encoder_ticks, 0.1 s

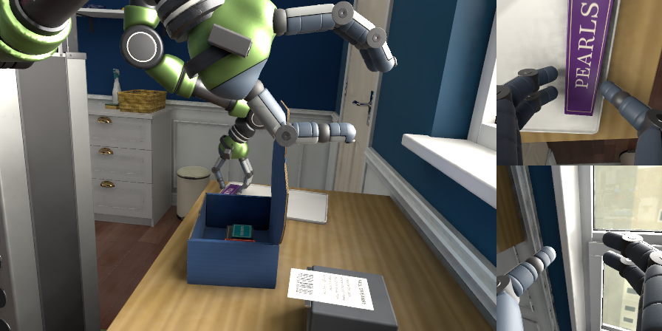R joints 15 0 112 18 -85 -34, 614 -249 358, 89 34 -31, 29 12 95, 50, tips 0 -34 146, 12 32 147, -12 32 147. L joints 34 -12 82 -18 -105 -28, 237 366 26, 1 0 -100, -100 -9 -1, 44, tips 0 31 145, 12 -30 147, -12 -30 147. Torso joints 815. Base. Camera 646 -591 378, -34 90 -27, 93 37 6
2220,2044,3325,2254,1077,1666,50,0,-34,146,12,32,147,-12,32,147,2435,1913,2981,1840,855,1732,44,0,31,145,12,-30,147,-12,-30,147,815,0,0,2048

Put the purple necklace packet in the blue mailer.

2220,2044,3325,2254,1078,1666,50,0,-34,146,12,33,147,-12,33,147,2429,1926,2969,1844,850,1738,44,0,31,145,12,-31,147,-12,-30,147,815,0,0,2048
